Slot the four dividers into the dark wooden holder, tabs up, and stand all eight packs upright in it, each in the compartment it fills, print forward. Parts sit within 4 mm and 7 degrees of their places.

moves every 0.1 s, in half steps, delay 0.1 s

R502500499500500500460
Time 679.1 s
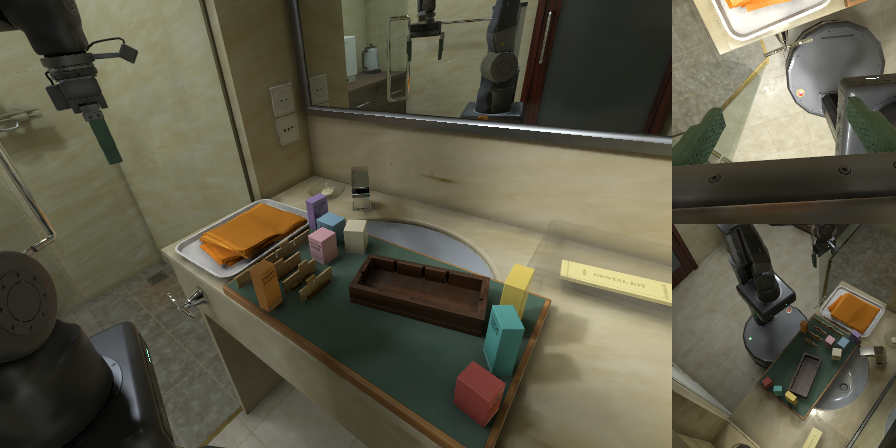C531 R395540395500600500558500419110e396447310

R514508500500498500460
R537522502500496500460
R567542505500494500460
R595558508500490500460
R610568509500488500460
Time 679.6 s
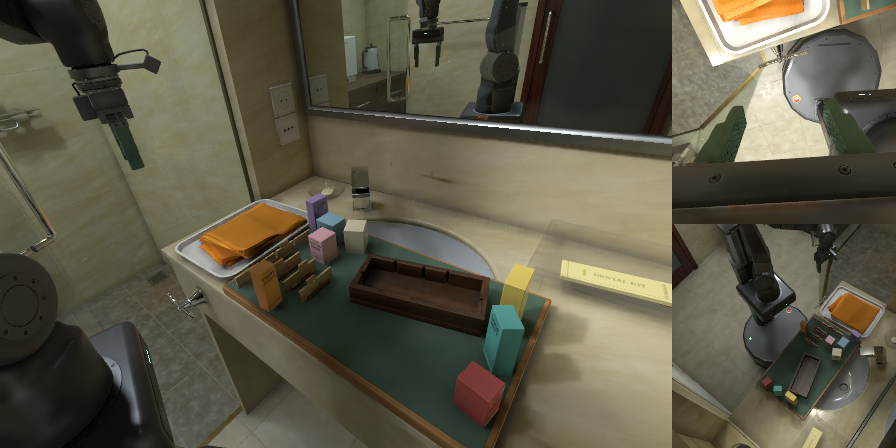C531 R408549396500600500562500422058e395447316

R614570508500488500464
R616570507502490499500
R617570509501490497500
R614570508501488497500
R612572509501488497500
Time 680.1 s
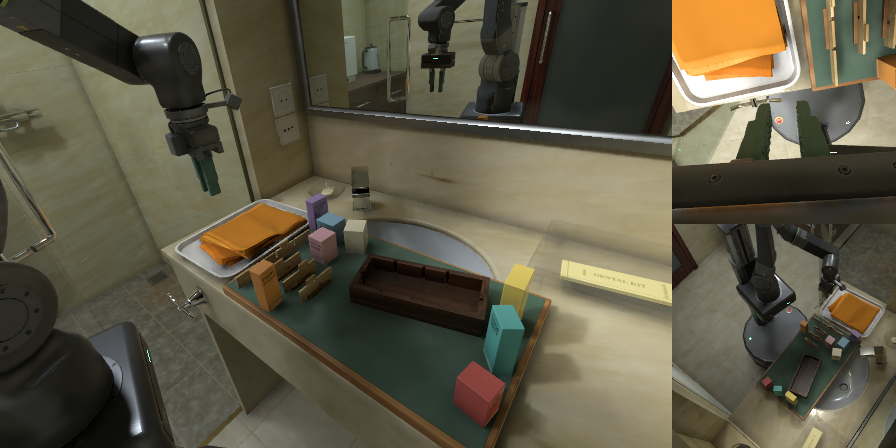C531 R439568398499600500570500429022e403450338

R607570508501488497500
R597566507499490498500
R574556505500492500500
R544544503
R519526500501498497500
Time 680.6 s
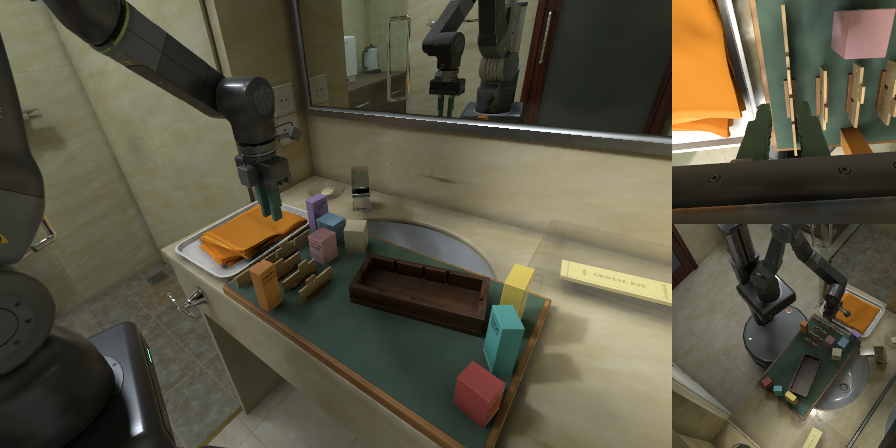C531 R461585400499600500576501434022e418458355

R506510498
hold
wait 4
R498498497
hold
hold
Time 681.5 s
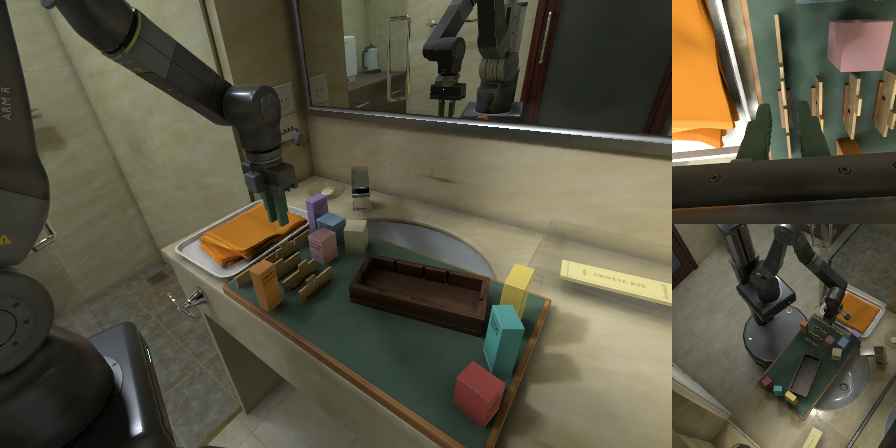C531 R462586400500600500576500435022e419458356

R499502498
R499522498
R500544500
R501556502503500501500
R500556500
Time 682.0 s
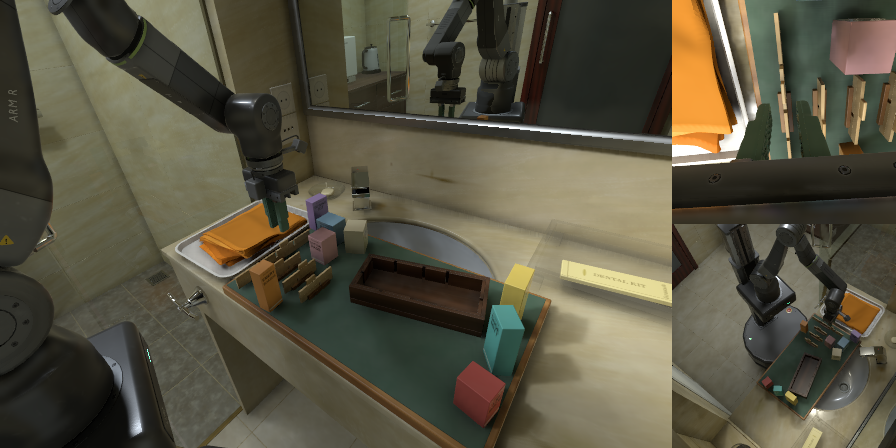C531 R462592400500600500576500435022e422462361

R501550497
R499540498
R499522498
hold
hold
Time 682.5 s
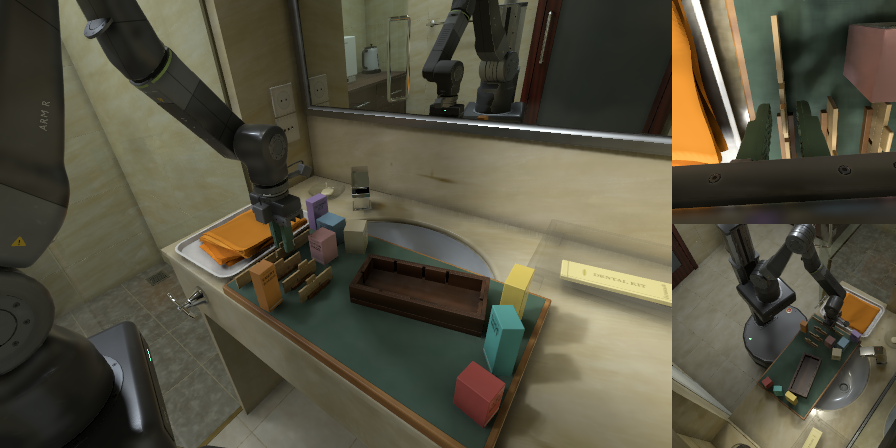C531 R462603400500600500576501435022e425466367

R499498498500500500478
R499498498
hold
hold
hold
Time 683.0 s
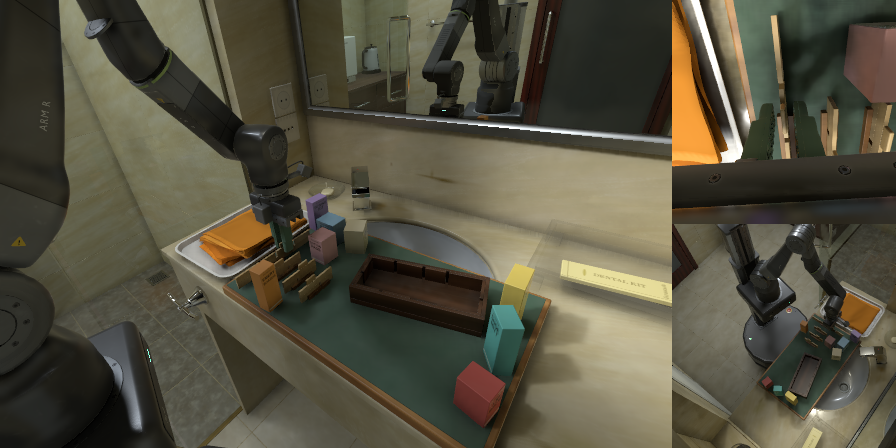C531 R462603400500600500576501435004e425466367

hold
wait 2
R501472497
R501442497500498500500
R506408491500492500500
R516390485500484500500
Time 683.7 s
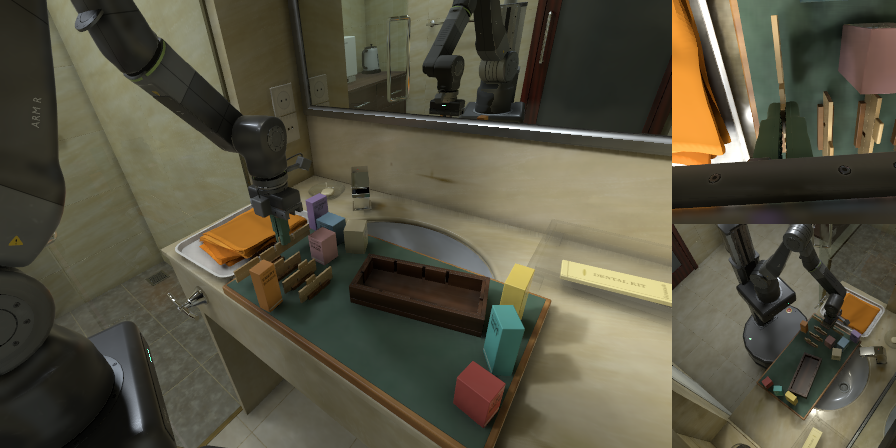C531 R462595400500600500577500436003e421460359

R535396473500468500500
R555420460500450500500
R577460449500432500500
R591494438501418497500
R599514432501412497500
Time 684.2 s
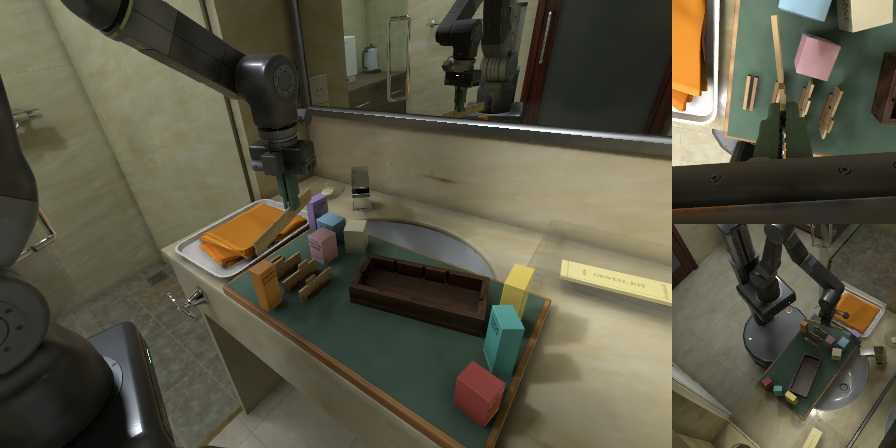C531 R477574390499600501597501476003e423456346

R599518432502410499500
R599520432502410499500
R598522431501410497500
R596522432499412498500
R592524437500416500500
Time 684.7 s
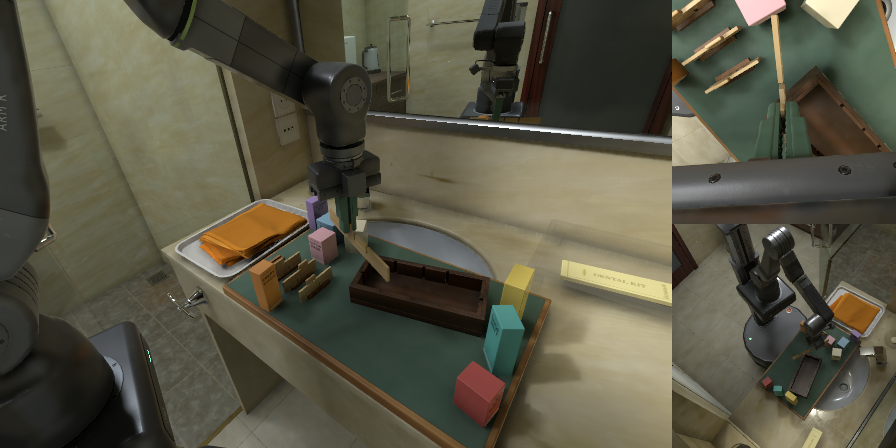C531 R504580371498600502583500556003e441462344

R576532447500430500500
R555538460502446499500
R530538476502468499500
R512534490499484498500
R503520498499494498500
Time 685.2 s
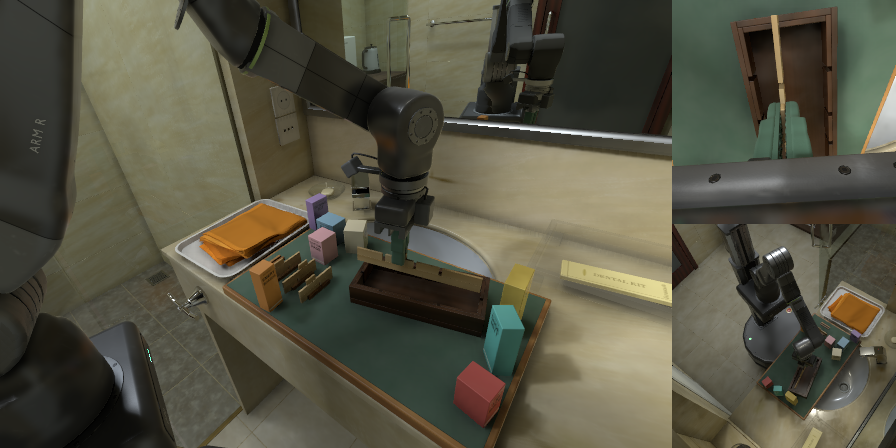C531 R520589360497600502545500589003e454469343

hold
hold
R497498499
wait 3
R498498501
hold
hold
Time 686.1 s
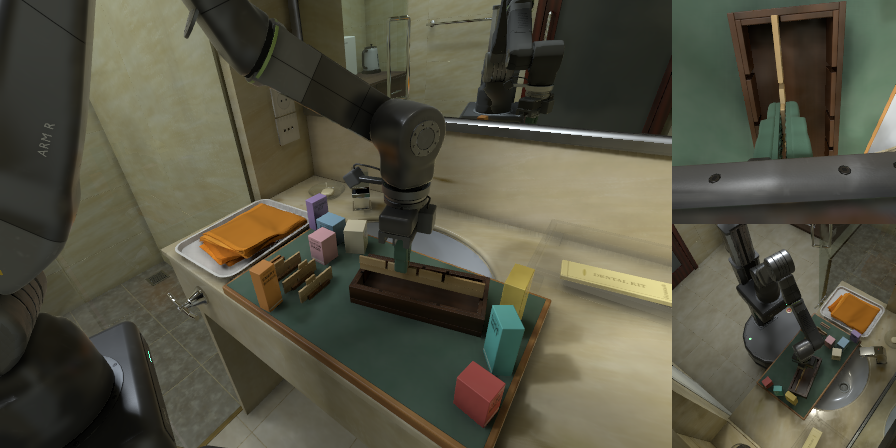C531 R520591360497600501544500590003e455470344

R497500499
hold
R497500499
R497504499
R497506499
R498508501
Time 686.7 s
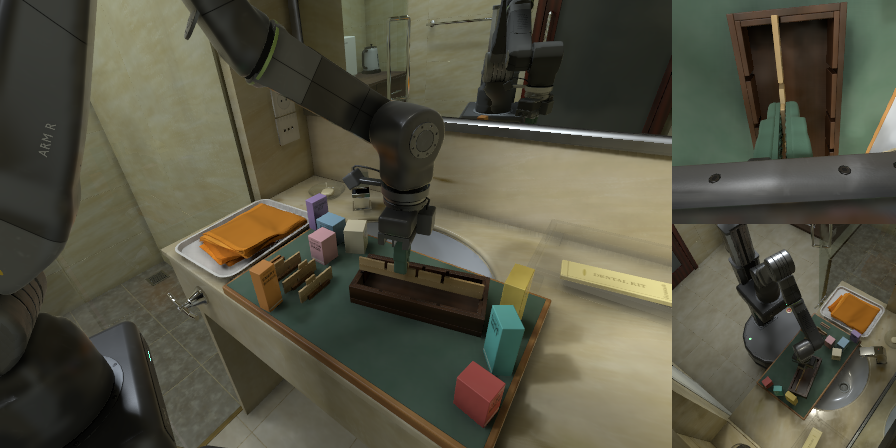C531 R520592360497600501544500590003e455470344

R500506500
R501504497
R501502497499500498500
R499506498
R497510499498500497500
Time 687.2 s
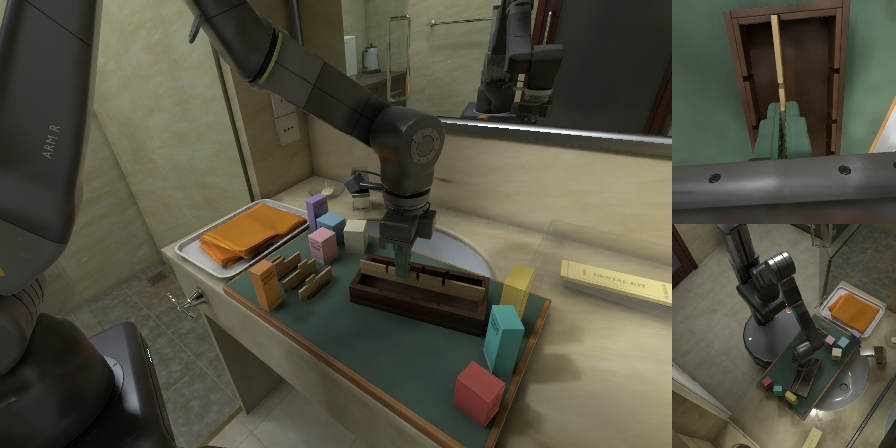C531 R520594360498600501544500590003e456471344

R497510499
R497508499499500498500
R497504499499500498500
hold
hold
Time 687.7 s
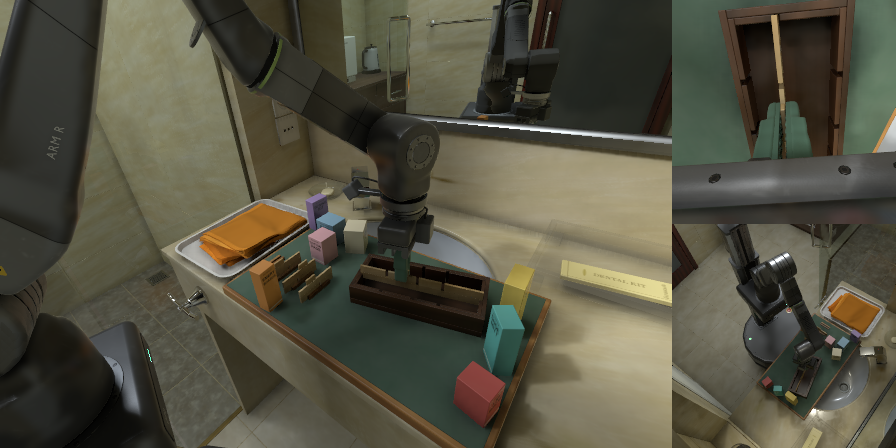C531 R520596360500600500544500590003e456471345

hold
R497504499
R497510499
R497516499
R499516498
R499512498
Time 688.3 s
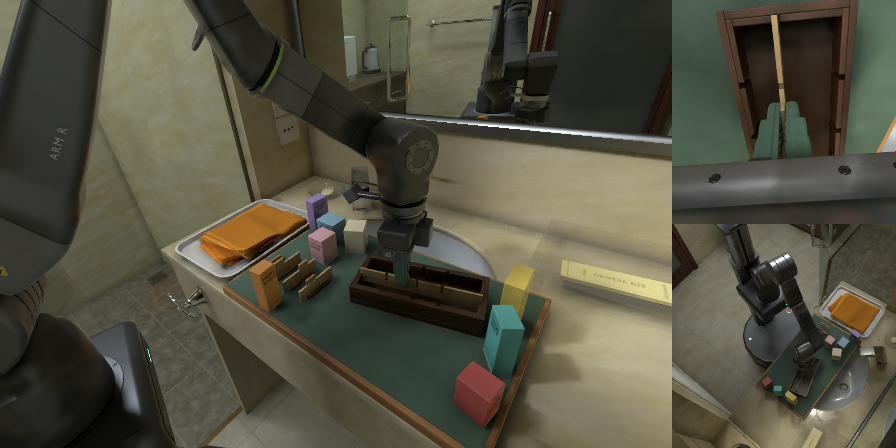C531 R520598360500600500544500590003e458473346

R497506499
R497502499
hold
hold
R497500499500498500513
hold
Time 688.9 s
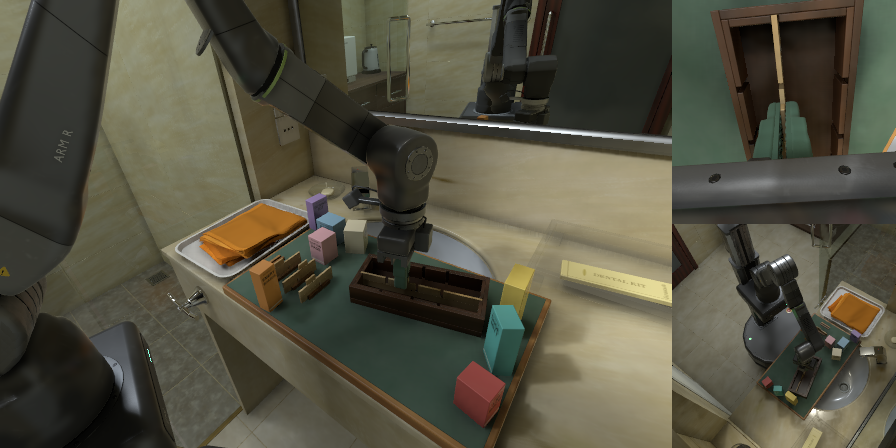C531 R520600360500600500544500590003e458473346

hold
hold
hold
R500498500
hold
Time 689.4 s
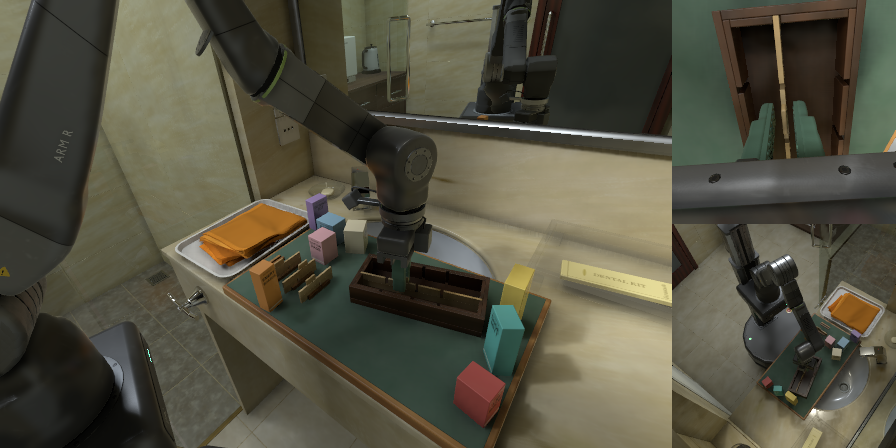C531 R520600360500600500543500590016e458473346

hold
hold
R497472499
R494446502500504500506
R477440508502520499500
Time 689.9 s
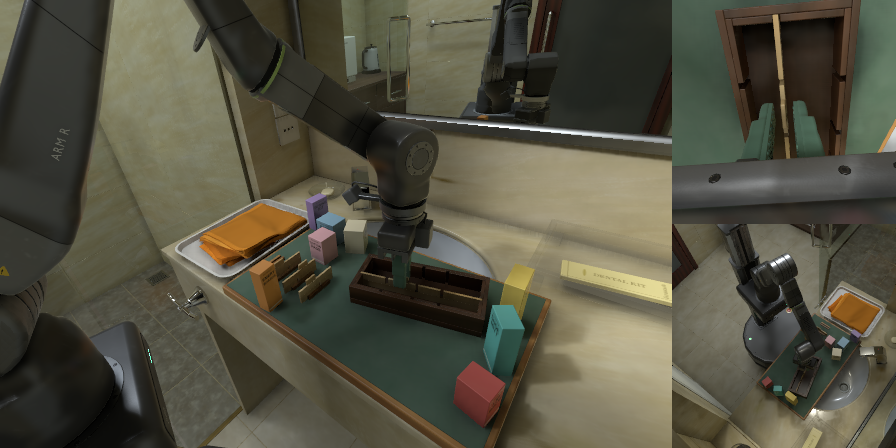C531 R520594360500600500544500590016e455471345

R453450516500540500500
R427468527500564500500
R405488534500582500500
R396498538500592500500
R396500538500594500500
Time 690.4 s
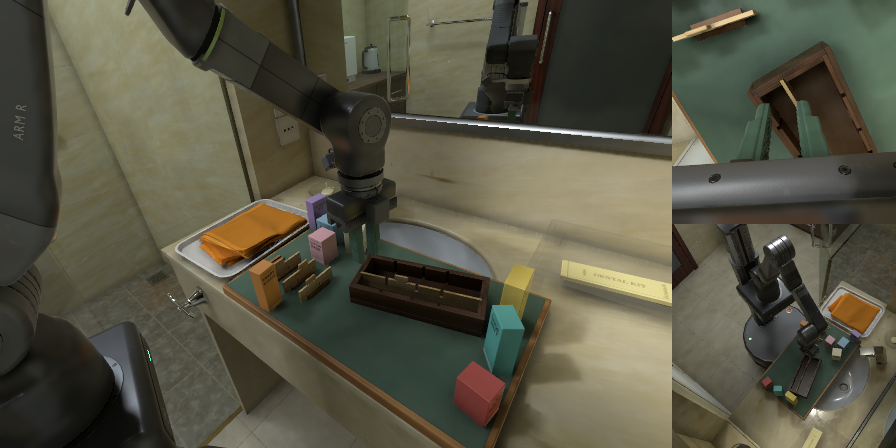C531 R499587368500600500588500547022e440462345

R398500537501594502500
R398502537501594502500
R396502538501592502500
R399502535500590500500
R412504530500580500500
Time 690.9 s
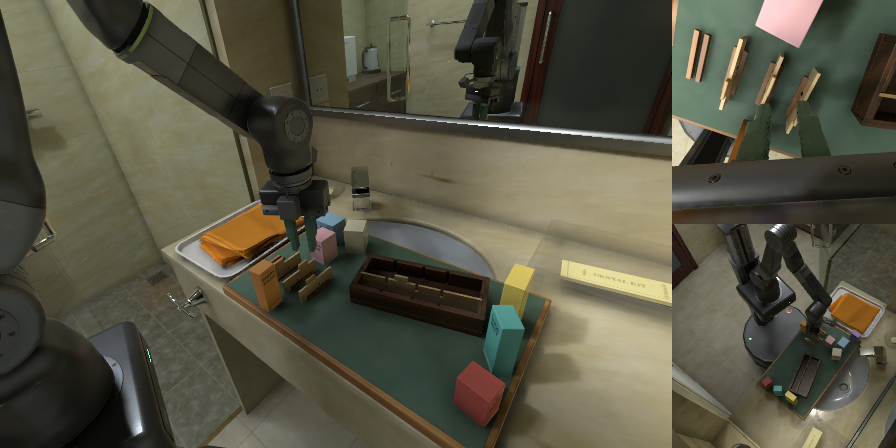C531 R472588379501600500593499463022e424456348

R430508523501564502500
R459516514501538502500
R482520505501516502500
R496514500501506502500
hold
